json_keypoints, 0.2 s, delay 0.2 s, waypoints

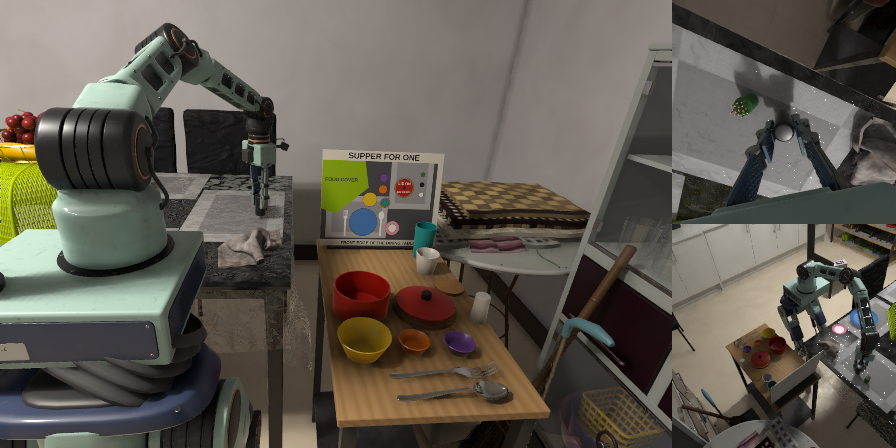R 659 -151 813, -1 0 -100, -78 -62 1, 30. Base. Camera -494 -247 1248, 91 -12 -41, -10 -99 6
{"arm": {"points": [660.4, -151.4, 932.6, 678.5, -135.5, 812.4, 639.6, -166.4, 812.7]}, "base": [0.0, 0.0, 0.000]}

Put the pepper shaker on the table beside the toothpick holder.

{"arm": {"points": [659.3, -152.0, 920.6, 684.8, -130.3, 800.4, 631.7, -172.7, 800.7]}, "base": [-0.2, 0.0, 0.000]}
